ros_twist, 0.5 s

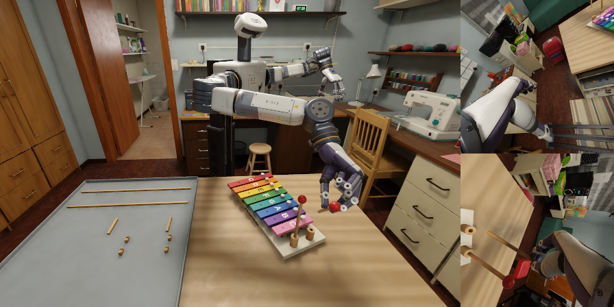R 657 -559 212, -3 -72 -69, 97 14 -19, 3, tips 15 37 124, 24 55 126, 6 55 126, -10 41 58, -22 41 52. L 450 201 308, 0 0 -100, -88 48 0, 96, tips 15 12 123, 21 -106 124, 4 -106 125, -13 -107 122, -28 -104 102. Base. Camera 692 -992 533, -53 72 -45, 81 59 -1

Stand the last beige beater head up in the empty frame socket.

right_twist: {linear: {x: -0.027, y: 0.058, z: -0.030}, angular: {x: -0.56, y: -0.08, z: -0.05}}
right_gripper: {position: 0.000}
right_thumb: {thumb_x: 0.000, thumb_y: 0.000, thumb_z: 0.000}
right_index: {index_x: 0.000, index_y: 0.000, index_z: 0.000}
right_middle: {middle_x: 0.000, middle_y: 0.000, middle_z: 0.000}
right_ring: {ring_x: 0.000, ring_y: 0.000, ring_z: 0.000}
right_little: {little_x: 0.000, little_y: 0.000, little_z: 0.000}
left_twist: {linear: {x: 0.000, y: 0.000, z: 0.000}, angular: {x: 0.00, y: 0.00, z: 0.00}}
left_gripper: {position: 0.096}
left_thumb: {thumb_x: 0.000, thumb_y: 0.000, thumb_z: 0.000}
left_index: {index_x: 0.000, index_y: 0.000, index_z: 0.000}
left_middle: {middle_x: 0.000, middle_y: 0.000, middle_z: 0.000}
left_ring: {ring_x: 0.000, ring_y: 0.000, ring_z: 0.000}
left_little: {little_x: 0.000, little_y: 0.000, little_z: 0.000}
cmd_vel: {linear: {x: 0.000, y: 0.000}, angular: {z: 0.000}}
